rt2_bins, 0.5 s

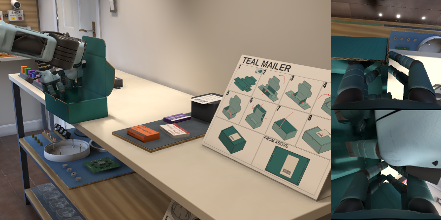R 460 243 910, 4 65 -76, -19 75 63, 0, tips 18 -2 130, 19 13 131, -19 8 131, -19 -7 131. L 396 228 854, 20 -3 -98, -13 99 -6, 5, tips 18 11 127, 19 -10 127, -19 -10 127, -19 11 127. Base. Camera 19 -1390 1275, 46 85 -28, 88 -48 -1

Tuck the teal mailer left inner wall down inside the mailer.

0 128 125 118 128 128 128 255 128 128 128 128 123 128 128 127 128 128 128 128 128 128 125 128 128 128 255 128 128 128 128 131 126 128 128 128 128 130 129 128 128 128
